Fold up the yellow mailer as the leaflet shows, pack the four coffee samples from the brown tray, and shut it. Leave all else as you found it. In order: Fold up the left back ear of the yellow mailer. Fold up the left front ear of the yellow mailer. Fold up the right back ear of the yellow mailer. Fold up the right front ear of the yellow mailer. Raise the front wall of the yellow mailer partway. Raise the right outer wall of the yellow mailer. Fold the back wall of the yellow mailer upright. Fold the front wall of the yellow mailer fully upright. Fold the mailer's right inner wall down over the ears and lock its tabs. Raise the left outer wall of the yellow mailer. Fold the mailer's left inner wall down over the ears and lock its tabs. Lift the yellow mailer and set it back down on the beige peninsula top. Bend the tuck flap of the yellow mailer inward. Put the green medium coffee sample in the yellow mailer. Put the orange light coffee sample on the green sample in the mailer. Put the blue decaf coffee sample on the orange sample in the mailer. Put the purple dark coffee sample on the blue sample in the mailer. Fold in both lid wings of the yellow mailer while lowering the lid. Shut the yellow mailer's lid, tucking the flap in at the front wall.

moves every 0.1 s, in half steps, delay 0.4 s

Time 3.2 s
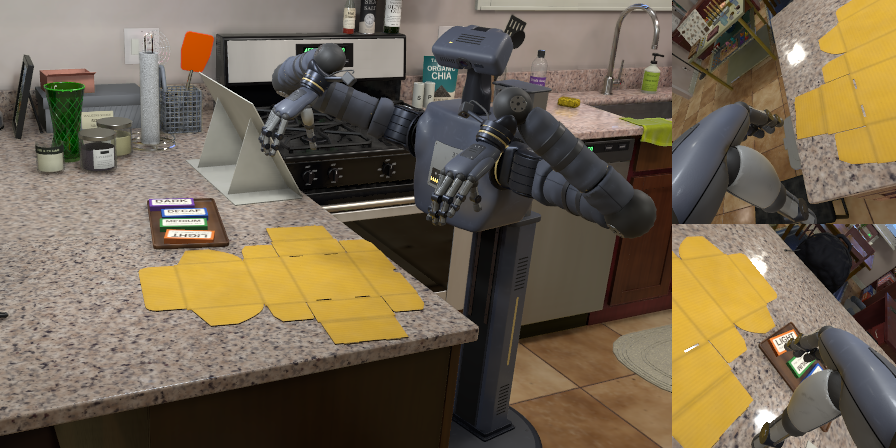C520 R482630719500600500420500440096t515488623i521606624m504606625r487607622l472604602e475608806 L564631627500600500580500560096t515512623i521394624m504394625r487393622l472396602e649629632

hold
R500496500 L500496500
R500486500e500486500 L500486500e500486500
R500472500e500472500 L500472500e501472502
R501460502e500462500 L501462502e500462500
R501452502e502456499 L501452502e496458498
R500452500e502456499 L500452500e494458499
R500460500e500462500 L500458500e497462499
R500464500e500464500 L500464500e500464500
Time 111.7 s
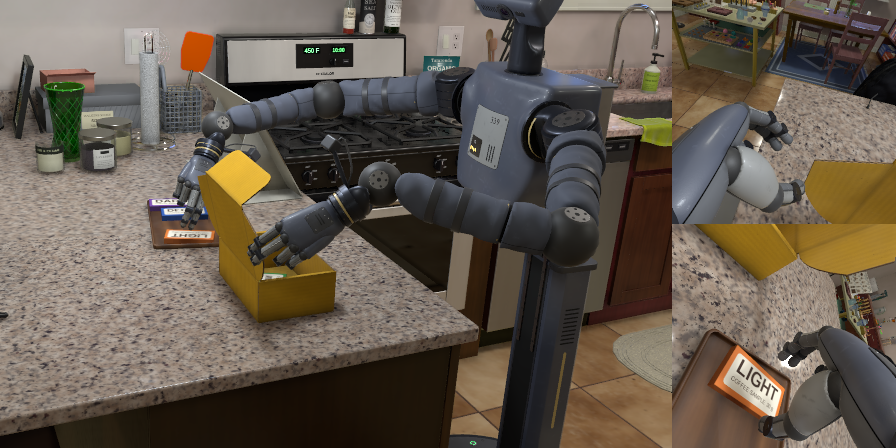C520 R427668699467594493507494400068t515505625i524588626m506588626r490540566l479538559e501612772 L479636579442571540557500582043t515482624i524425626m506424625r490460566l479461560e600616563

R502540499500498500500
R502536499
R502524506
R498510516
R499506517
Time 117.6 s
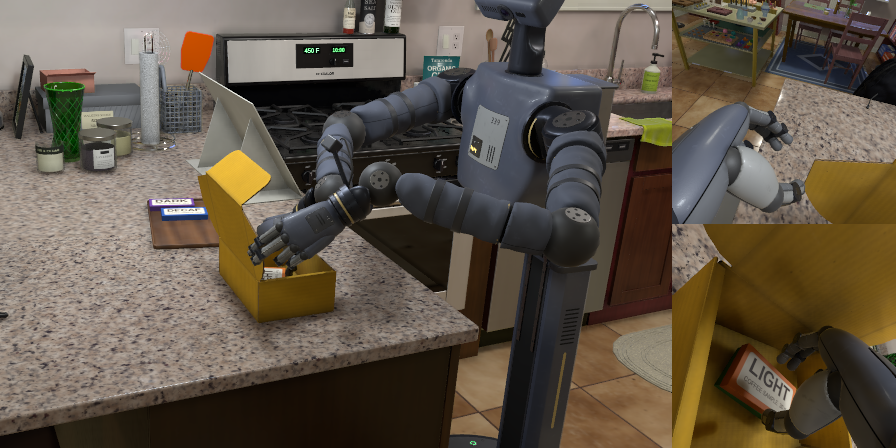C520 R478667636495594534400495500056t514512624i524583626m507583625r490543556l478542551e511615701 L479636579442571540557500582043t515482624i524425626m506424625r490460566l479461560e600617563

R468480590446524509500r500500502l500500503e442508641
R457486621443526508500r500500502l500500502e451524670
R450490635443526508500r500500502e471530686
R447494635448526508500
R448498625464534507500r500500502l501500501
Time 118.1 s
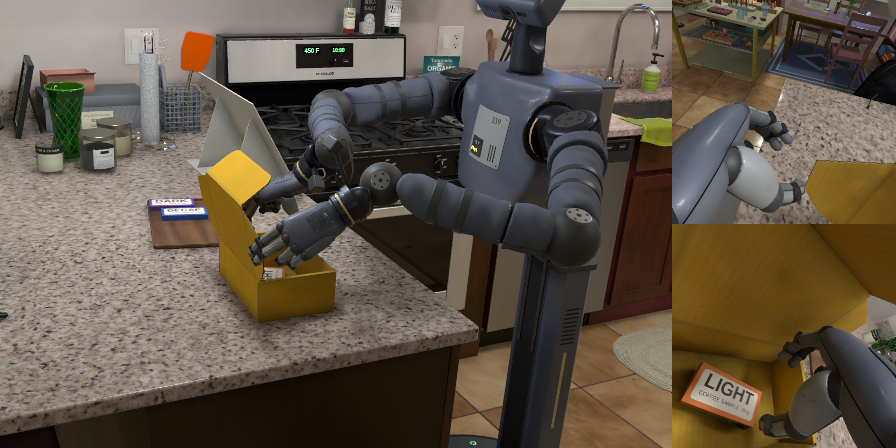C520 R475651643493599513401492511065t515507624i524587626m507586625r490541562l478540556e503605712 L480636579442571541557500582043t515482624i524425626m506424625r490460566l479461560e600616563

R447504613480544506500e514514591
R446512607492552503500r500499501e512506554
R442518605500556500500r500499501l500499501e510506537
R438520603502556499500e508504526
R434522600502552499500e506502520
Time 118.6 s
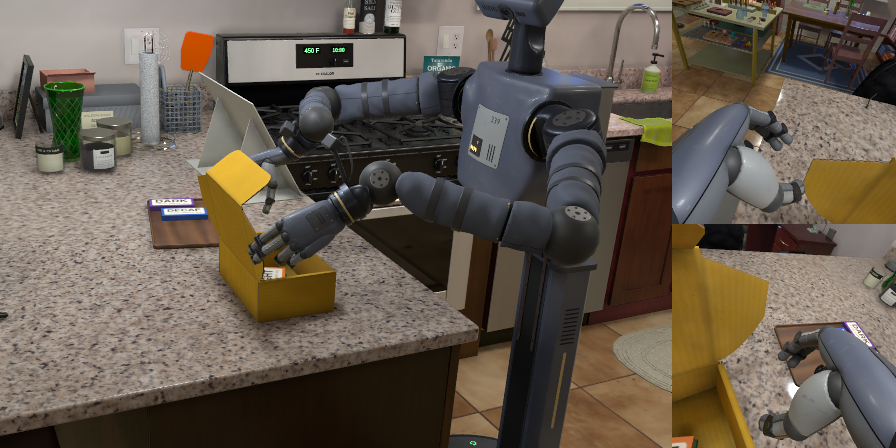C520 R461649677482594472409495542065t515507624i524587626m507587625r490541565l478540559e498613758 L479636580442571540557500582043t515482624i524425626m506424625r490460566l479461560e600616563

R429526596502544499500
R426530591500538500500
R425536587501536502500
R422540582501534502500e500508493
R417546578500532500500e495506477
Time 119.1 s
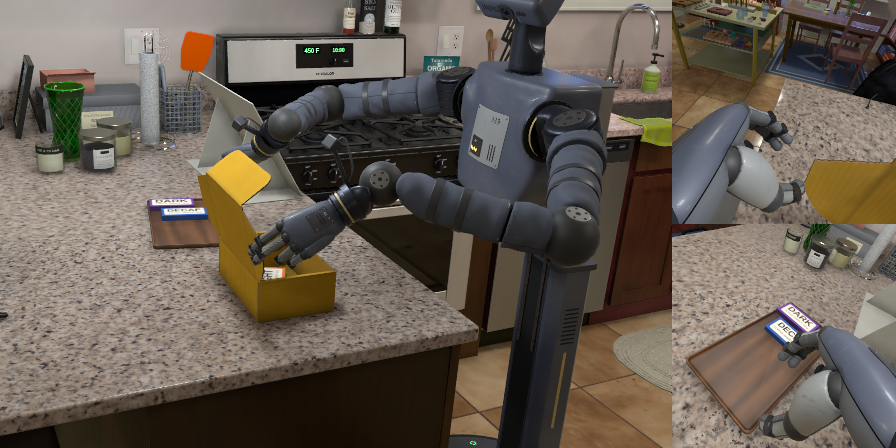C520 R444655706470594483441496581065t515507624i524587626m507587625r490540566l478539560e501614769 L479636579442571540557500582043t515482624i524425626m506424625r490460566l479461560e600616563

R422544570500530500500e490506463
R452528543501518502500
R484508513501506502500
R502498499
hold
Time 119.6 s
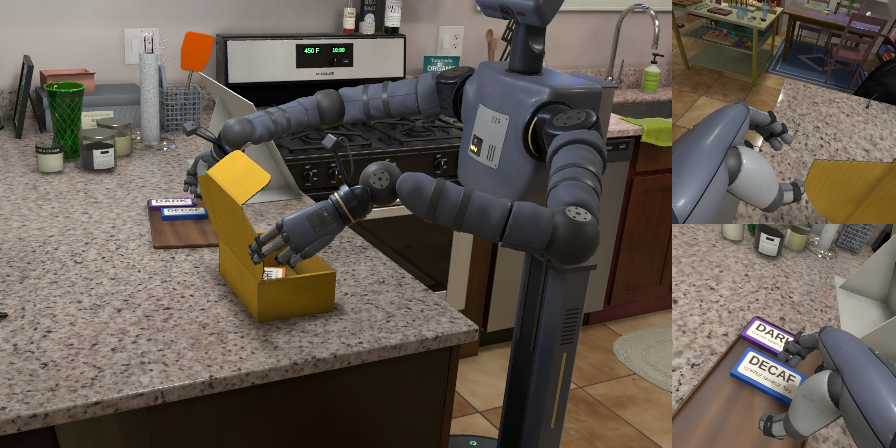C520 R422666730467594494471496596065t515507624i524587626m507587625r490540566l478539560e501617768 L479636579442571540557500582043t515482624i524425626m506424625r490460566l479461560e600616563

R500502500t500502500i500498500m499499500
R498520501t500505500m499498500r500500499l501500499
R499538506t500502500m500499500r500501500l501500500
R501538504t500504500i499498500m500497500
R501530502t500499500i500499500m501500500
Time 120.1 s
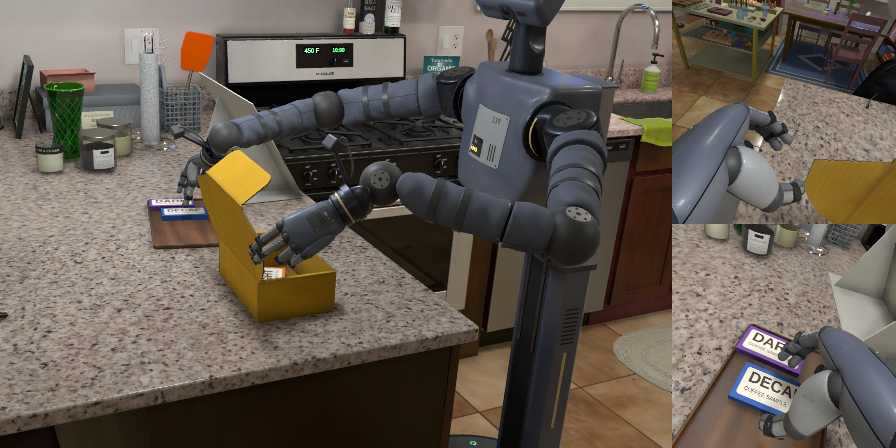C520 R418668734466594496476495597065t515507624i524587626m507587625r490540566l478539560e500617765 L480636579442571540557500582043t515482624i524425626m506424625r490460566l479461560e600616563

R502524496
R501520494m500501500
R501512494
hold
R500504500
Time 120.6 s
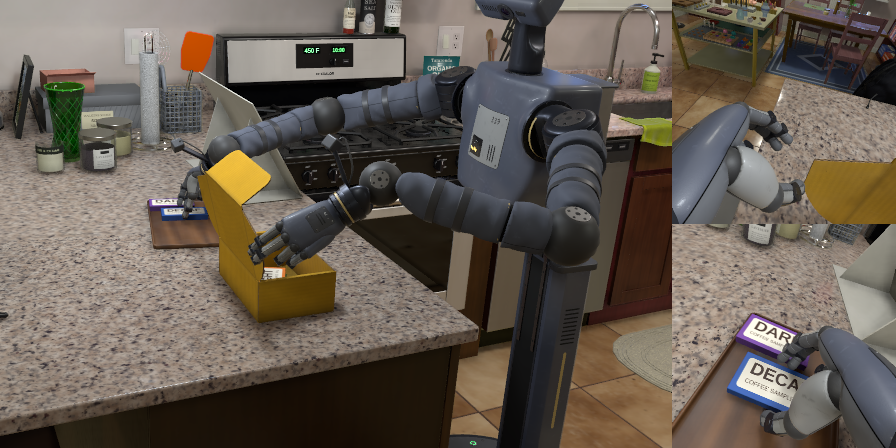C520 R418676735466594496476495597059t515510624i524585626m507585625r490541566l479539560e501621764 L479636579442571540557500582043t515482624i524425626m506424625r490460566l479461560e600616563

Rt499498500
Rt499504500i500496500m500496500
Rt499511500i500489500m500488500
Rt500502500i500496500m500495500
Rt500507500r500500499l500500499
Rt500512498i499498499m499498499r500500497l500500497
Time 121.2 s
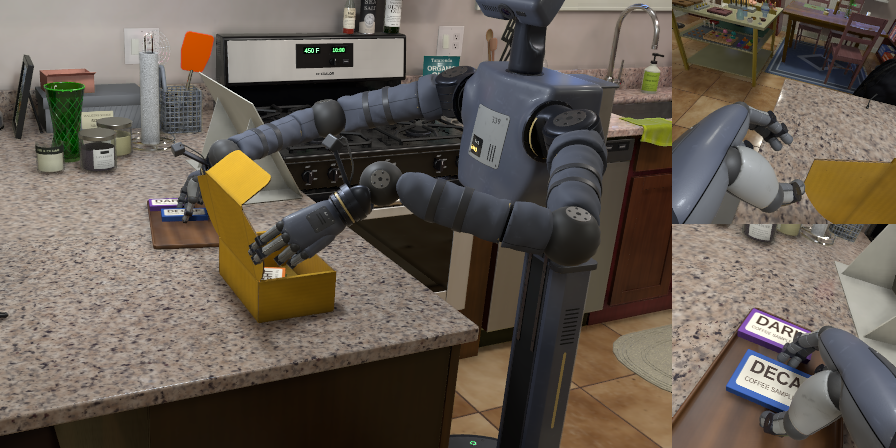C520 R418678734466594496476496597060t516510624i524584626m506585625r490541566l479539560e501622763 L480636579442571540557500582043t515482624i524425626m506424625r490460566l479461560e600616563

Rt500516498i499495499m499496499l501500497
Rt500514498i499494499m500495499r500500497
Rt500514498i499491499m500492499r500500497l501501497
hold
Rr500500497l500500498
Rt500515498r500500497l500500498
